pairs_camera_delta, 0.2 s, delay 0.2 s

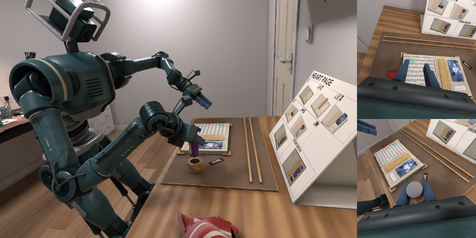R 58 69 683, 58 36 73, 75 14 -65, 29. L 138 -65 988, 76 65 -11, -41 34 -85, 38. Base. Camera 399, -11 -94 -32

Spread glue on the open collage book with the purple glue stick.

R: position x=+0 y=+3 z=-1 rotation rx=+0.0 ry=+0.0 rz=+0.1 grip=-10 | L: position x=+0 y=+0 z=+0 | base forward=+0 left=+0 turn_left=+0.0
